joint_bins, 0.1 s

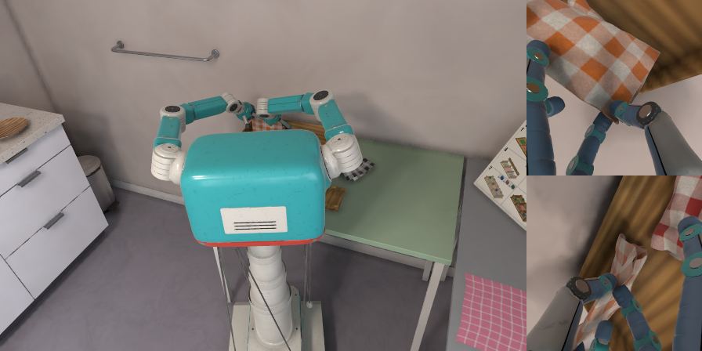R joints 92 17 -92 63 51 -68 -62, 661 -42 125, 70 -15 -70, -52 55 -65, 0, tips 0 -6 124, 75 0 122, 0 7 122, -75 0 122. L joints 83 31 -82 62 72 -35 25, 703 69 128, 62 -37 -69, -57 40 -72, 0, tips 0 4 122, 76 0 122, 0 -10 124, -85 0 117. Torso joints 424. Base. Camera -959 -134 1095, 78 9 -62, 4 -100 -9

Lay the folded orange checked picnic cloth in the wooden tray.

127 128 129 130 130 127 128 0 128 128 128 128 128 128 128 128 128 128 128 128 127 130 128 133 127 126 131 0 128 128 128 128 128 128 128 128 128 128 128 128 128 128 128 128
